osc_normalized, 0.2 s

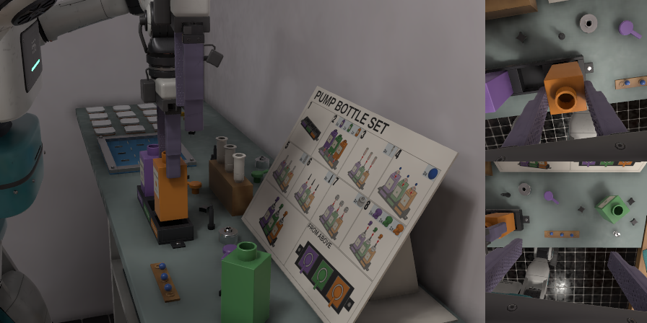R 390 -240 289, 0 0 -100, 0 -100 0, 128. L 372 -56 138, 0 0 -100, 15 -99 0, 51. Base. Camera 307 -1092 509, 18 93 -33, 98 -18 2

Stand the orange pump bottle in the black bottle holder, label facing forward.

[0.000, 0.000, 0.000, 0.000, 0.000, 0.000, -1.00, -0.001, -0.001, -0.034, 0.000, 0.001, -0.014, 0.29, 0.000, 0.000, 0.000]
